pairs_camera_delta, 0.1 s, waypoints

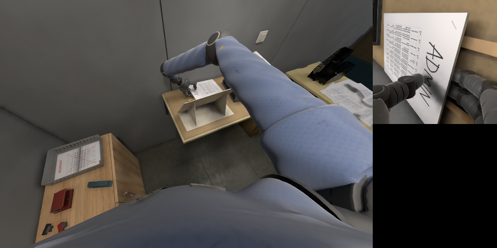R 58 -298 1118, 53 13 84, -64 70 30, 35, tips 0 -30 177, 15 28 178, -15 28 178. Base. Head -5 56. Camera 1729, 0 -55 -83

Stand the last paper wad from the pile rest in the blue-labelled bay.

position x=+6 y=-3 z=+2 rotation rx=+0.1 ry=-3.1 rz=-4.3 grip=-3 thumb thumb_x=+0 thumb_y=+3 thumb_z=+0 index index_x=+0 index_y=-3 index_z=+0 middle middle_x=+0 middle_y=-4 middle_z=+0 | base forward=+0 left=+0 turn_left=+0.0
